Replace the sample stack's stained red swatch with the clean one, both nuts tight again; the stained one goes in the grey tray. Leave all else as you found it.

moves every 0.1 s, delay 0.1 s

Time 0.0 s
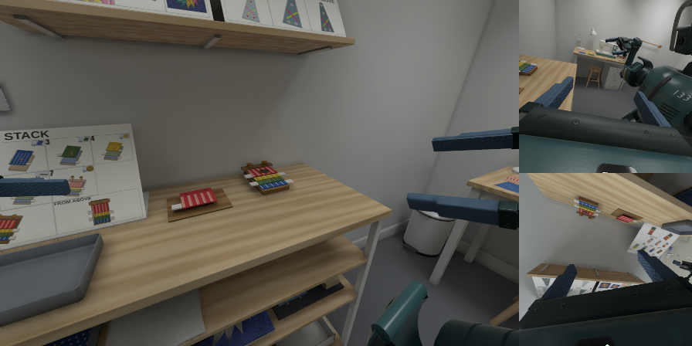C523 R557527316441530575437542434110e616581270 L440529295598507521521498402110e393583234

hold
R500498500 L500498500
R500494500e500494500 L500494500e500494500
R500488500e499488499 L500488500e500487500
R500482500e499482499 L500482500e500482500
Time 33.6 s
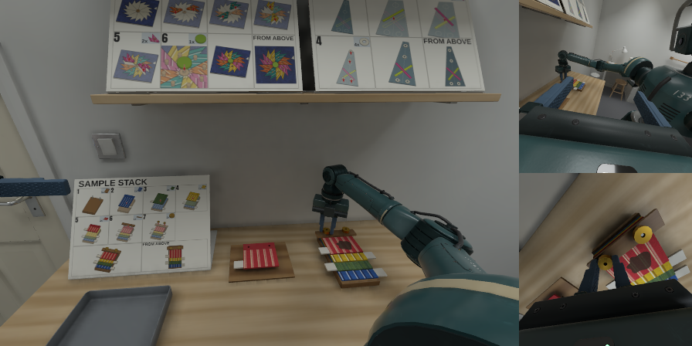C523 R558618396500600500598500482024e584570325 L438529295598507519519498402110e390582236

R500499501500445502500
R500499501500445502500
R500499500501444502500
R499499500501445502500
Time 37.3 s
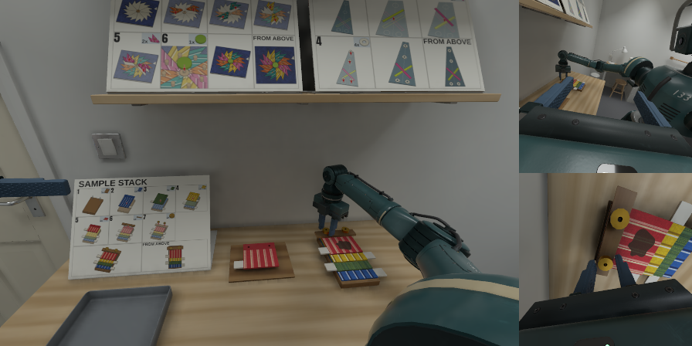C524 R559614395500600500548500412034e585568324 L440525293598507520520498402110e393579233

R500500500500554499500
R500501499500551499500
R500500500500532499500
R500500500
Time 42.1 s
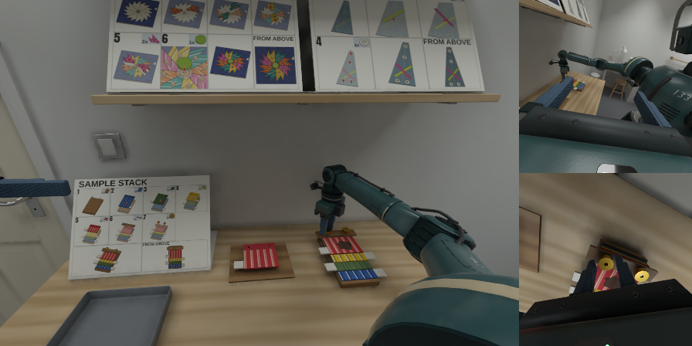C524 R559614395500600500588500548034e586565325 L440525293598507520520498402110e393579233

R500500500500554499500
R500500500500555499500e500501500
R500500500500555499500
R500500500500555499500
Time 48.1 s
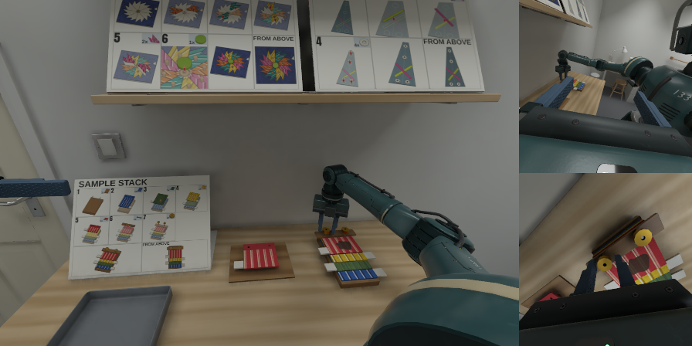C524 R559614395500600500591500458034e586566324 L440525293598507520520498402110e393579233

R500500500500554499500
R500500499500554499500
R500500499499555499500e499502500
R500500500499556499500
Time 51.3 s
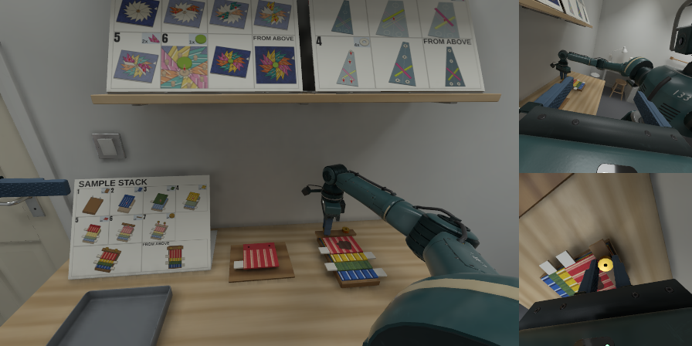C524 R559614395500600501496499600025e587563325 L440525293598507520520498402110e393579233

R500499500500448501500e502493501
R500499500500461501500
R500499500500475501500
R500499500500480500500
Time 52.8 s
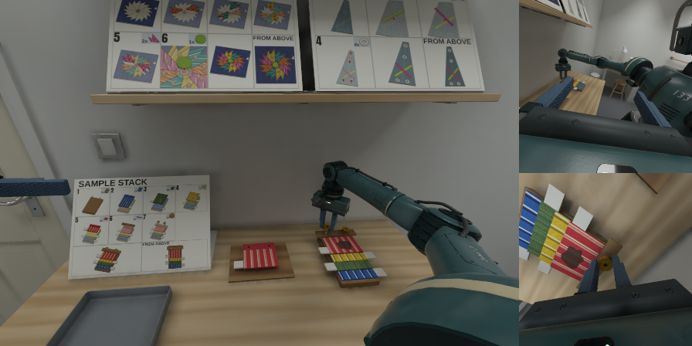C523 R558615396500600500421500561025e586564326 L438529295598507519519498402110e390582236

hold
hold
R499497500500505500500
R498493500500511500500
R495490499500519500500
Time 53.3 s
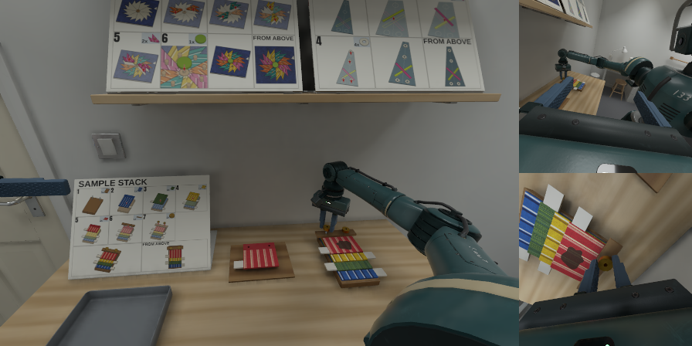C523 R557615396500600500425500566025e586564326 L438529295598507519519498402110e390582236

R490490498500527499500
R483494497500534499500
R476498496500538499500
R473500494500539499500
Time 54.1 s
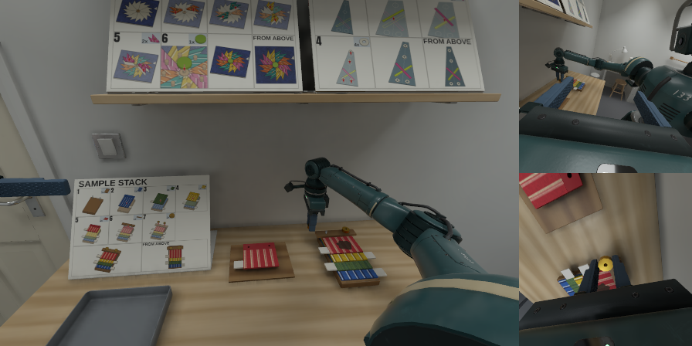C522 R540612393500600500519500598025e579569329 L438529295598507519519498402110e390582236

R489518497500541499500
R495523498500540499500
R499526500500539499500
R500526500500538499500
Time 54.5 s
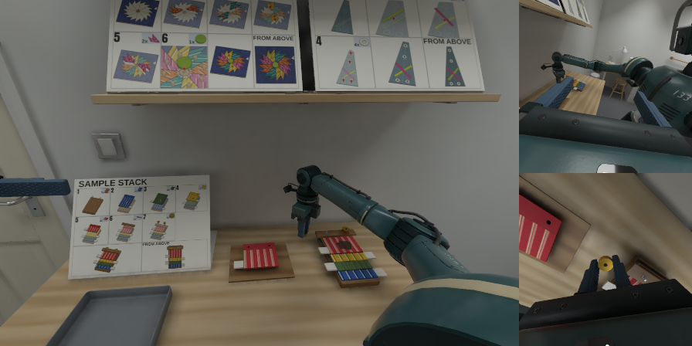C523 R536619392500600500567500574025e577572329 L438529295598507519519498402110e390582236

R500524500500534499500
R501518500500526499500
R501513500501517500500
R500508500501509500500
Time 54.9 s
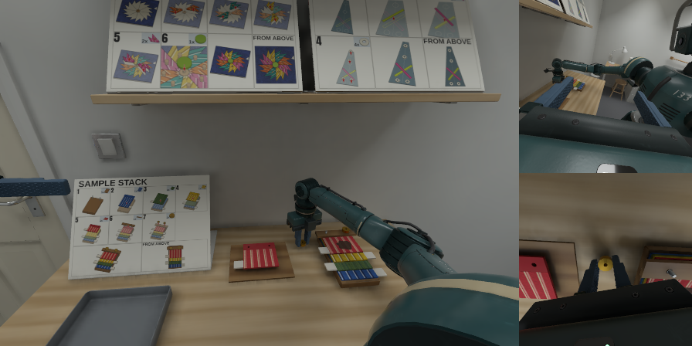C523 R536629392500600500595500530025e575578327 L438529295598507519519498402110e390582236

R500505500500504500500
R500503500
hold
hold
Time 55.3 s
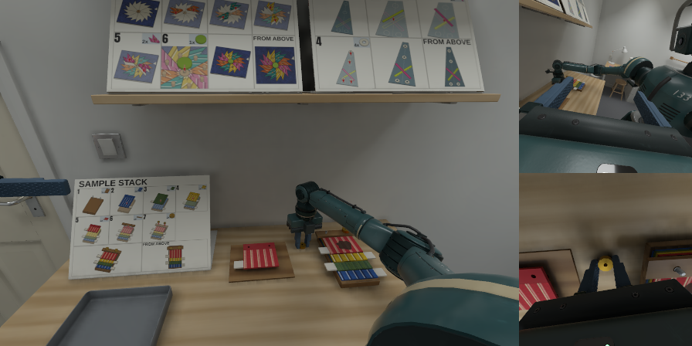C522 R536631392500600500597500524025e575578327 L438529295598507519519498402110e390582236

R500500500
hold
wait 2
R500501500500500500511
hold
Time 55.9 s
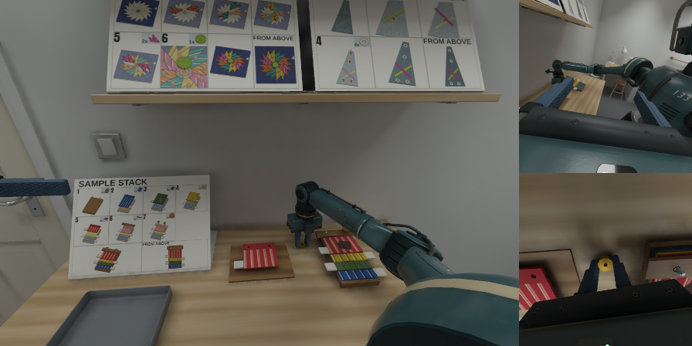C522 R536631392500600500597500524028e575578327 L438529295598507519519498402110e390582236

hold
hold
R500498500500502500508
R500496500500506500500
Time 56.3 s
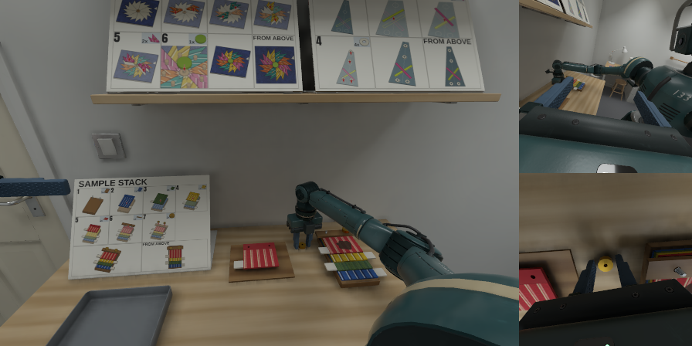C523 R536631392500600500597500524040e575578327 L438529295598507519519498402110e390582236

R500491500500511500500
R500483500500518499500
R500475500500526499500
R500470500500532499500
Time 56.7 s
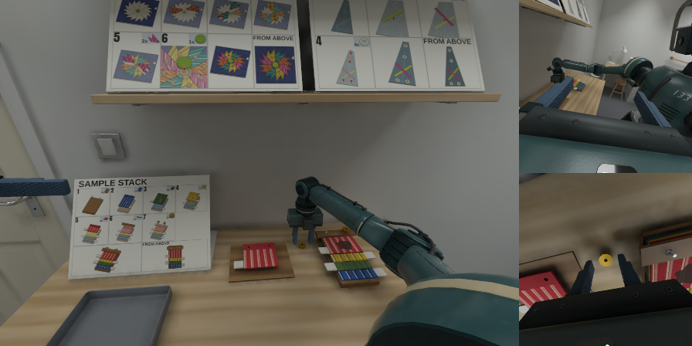C523 R536624392500600500600500496044e575577327 L438529295598507519519498402110e390582236

R503470501500535500500
R508474501500536500500
R515480502499537499500
R523488503499537499500
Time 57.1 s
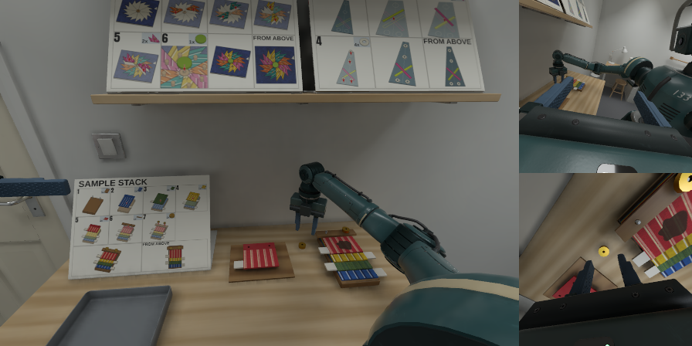C522 R540612392500600500583500444044e576574328 L438529295598507519519498402110e390582236

R529495504500537499500
R533499505500537499500
R534499505500537499500
R534499505500537499500
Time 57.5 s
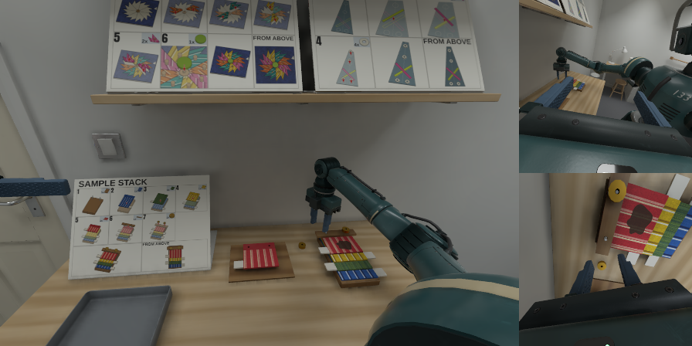C522 R552611394500600500546500411044e580574327 L438529295598507519519498402110e390582236

R534500505500537499500
R534500505500536499500e510494496
R532500504500534499500
R527500504500529499500
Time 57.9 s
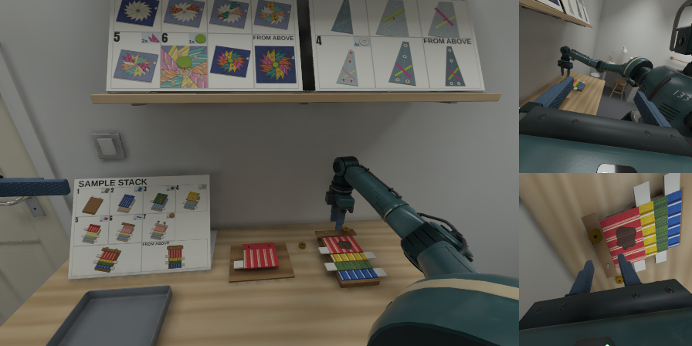C523 R568611397500600500485500401044e585571325 L438529295598507519519498402110e390582236

R522500503500523500500
R514499502501516500500
R508500501500509499500
R504500501500504499500
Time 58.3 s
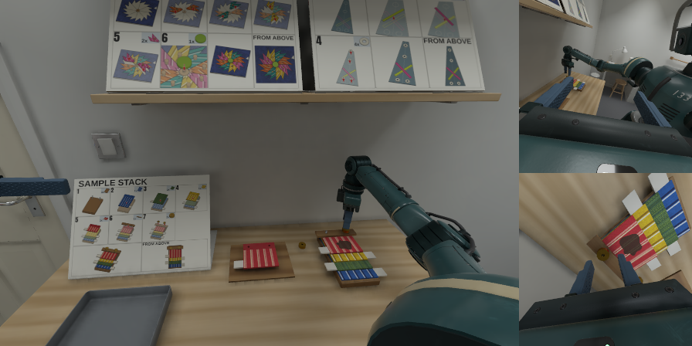C523 R575610398500600500461500408044e586570324 L438529295598507519519498402110e390582236

hold
hold
R500505500
R500511501
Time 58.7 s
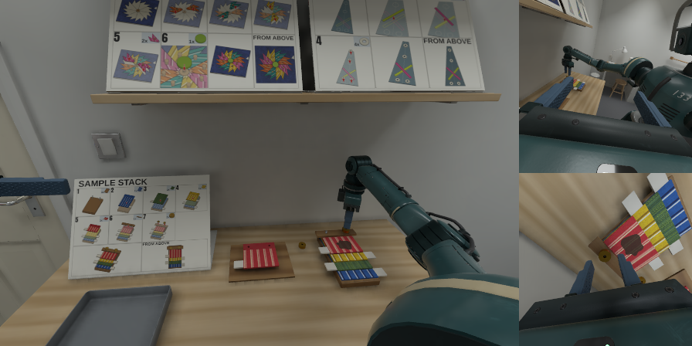C522 R576611398500600500459500409044e585570324 L438529295598507519519498402110e390582236

R500514501
R500514501
R501512500
R501510500
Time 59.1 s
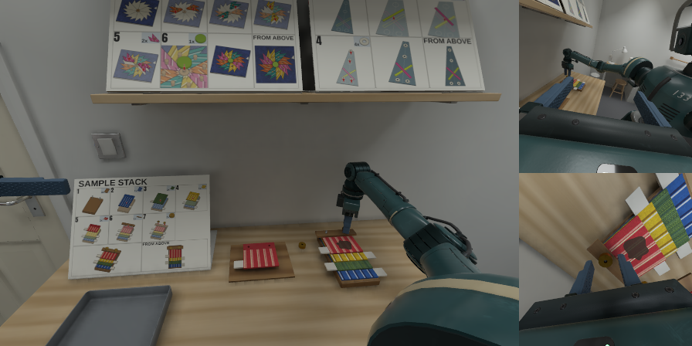C523 R576617398500600500459500409044e585572324 L438529295598507519519498402110e390582236

R500506500
hold
hold
R500499500500500500476
hold
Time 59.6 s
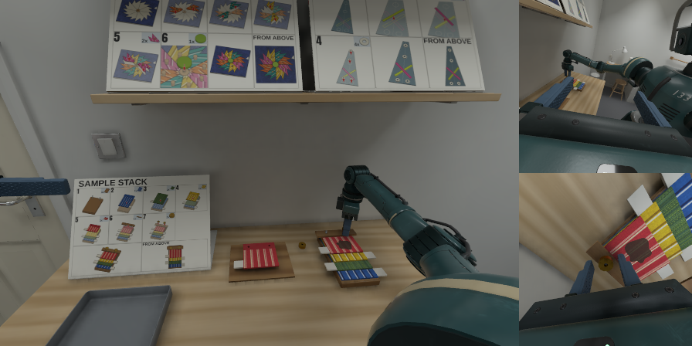C523 R576619398500600500459500409044e585573324 L438529295598507519519498402110e390582236

hold
hold
hold
hold
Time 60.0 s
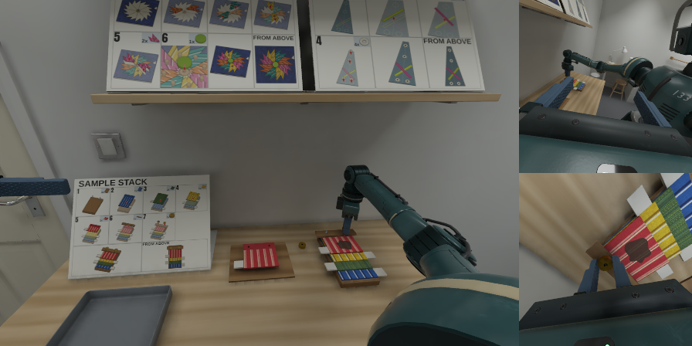C522 R576619398500600500459500409025e585573324 L438529295598507519519498402110e390582236

R500500501500500500494
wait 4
R500500501500492500500
R500500501500482501500
R500500500500466501500
R500500500500452501500
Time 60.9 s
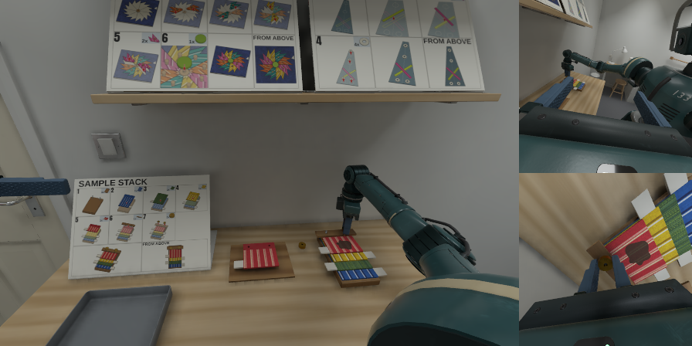C522 R576619399500600500471500404025e585573324 L438529295598507519519498402110e390582236

R500500500500446501500
R500500500500445502500
R500500500500445502500
R500500500501444501500
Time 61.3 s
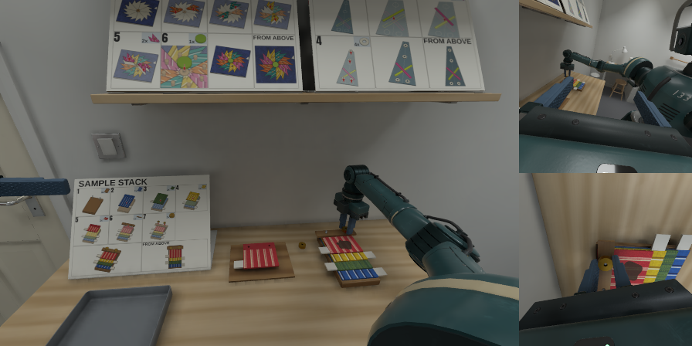C522 R576619399500600500555500417025e586571324 L438529295598507519519498402110e390582236

R501500500501445501500e505493499
R501499500500445501500
R500499500500445501500
R500499500501446501500
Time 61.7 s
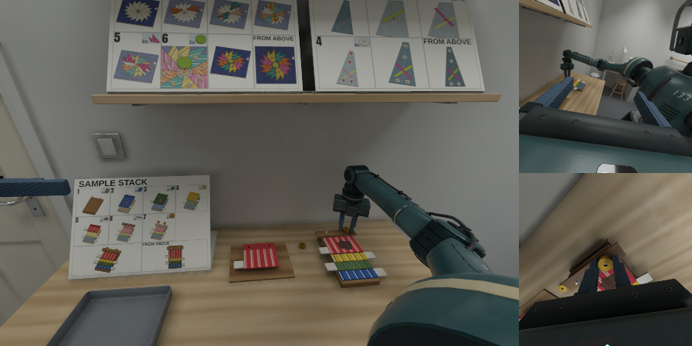C524 R577615397500600500599500486025e589565323 L440525293598507520520498402110e393579233

R500499500501445502500
R500499500500445501500
R500499500500445501500
R500499500500444501500
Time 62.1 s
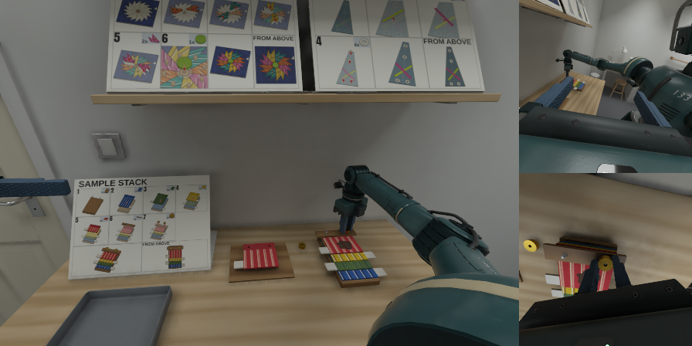C524 R577615397500600500583500556025e590564323 L440525293598507520520498402110e393579233

R500499501500444501500
R500499501500445501500
R500499500500446502500
R500499500500445502500
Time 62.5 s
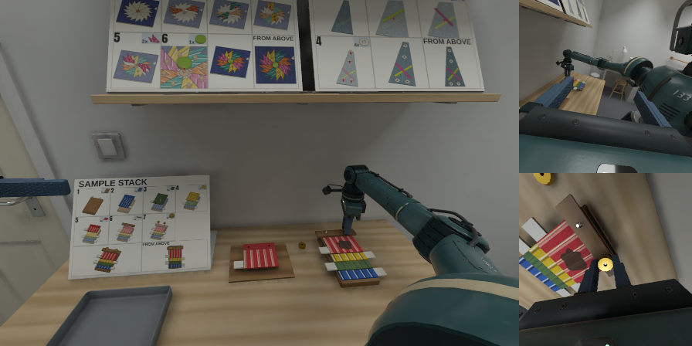C524 R577615397500600500503500600025e590563323 L440525293598507520520498402110e393579233

R500499500500445501500
R500499500501448501500
R500499500501468501500
R500499500500489500500
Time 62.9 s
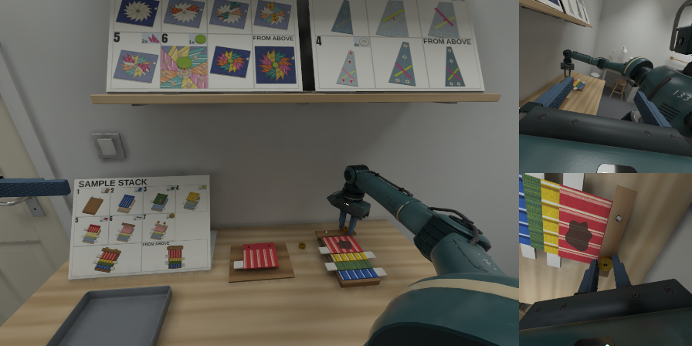C524 R577615397500600500437500578025e590562323 L440525293598507520520498402110e393579233

hold
hold
R500499500500508500510
R500499500500519499509e501497500
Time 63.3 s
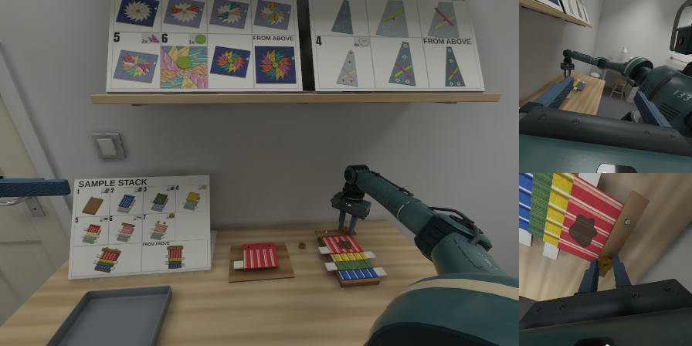C524 R577615397500600500431500572025e590562323 L440525293598507520520498402110e393579233

R500500500500534499500
R500500500500547499500
R500501499499553499500
R500500499499555499500
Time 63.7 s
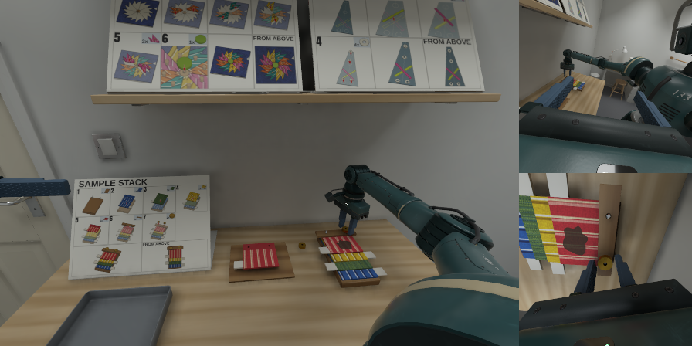C524 R577615397500600500481500598034e590562323 L440525293598507520520498402110e393579233

R500500500500556499500
R500500500500555499500
R500500500500555499500
R500501500499555500500
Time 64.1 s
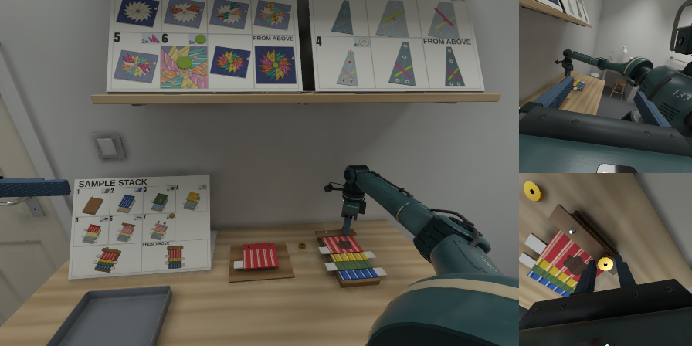C524 R578615397500600500560500580034e590564323 L440525293598507520520498402110e393579233

R499501500499555500500
R500500500500555499500
R500500500500555499500
R500500500499555499500e499500500
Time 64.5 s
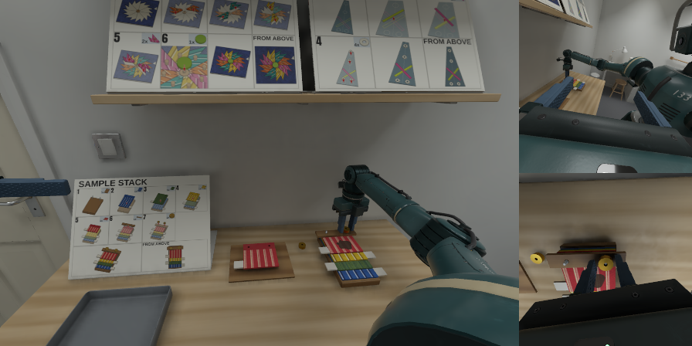C524 R577615397500600500600500508034e589565323 L440525293598507520520498402110e393579233

R500500499499555499500
R500500500500555499500
R500500500500554499500
R500500500499555499500
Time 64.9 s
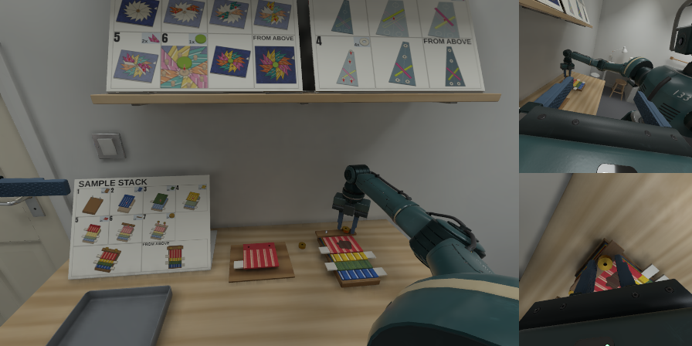C523 R576618399500600500572500431034e587570324 L438529295598507519519498402110e390582235

R500500500499555499500
R500500500500555499500
R500501499500555499500
R500501500500551499500
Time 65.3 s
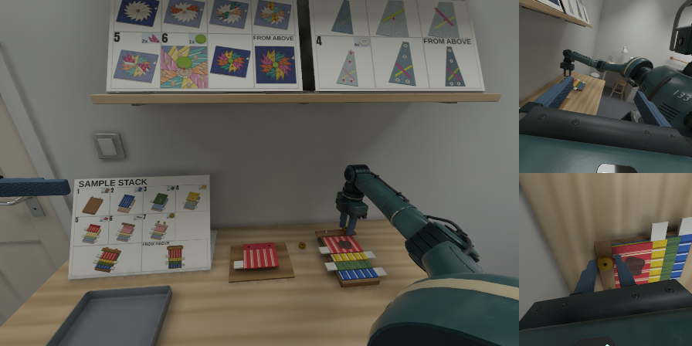C523 R576618398500600500497500400034e585572324 L438529295598507519519498402110e390582236

R500500500500531499500
R500500500500511500500
R500500500500502500500
R500500500500500500486
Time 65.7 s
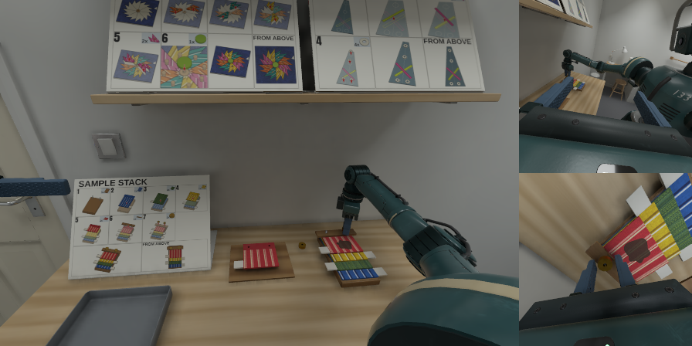C523 R576619398500600500459500409034e585573324 L438529295598507519519498402110e390582236

hold
hold
hold
R499500500500496500500
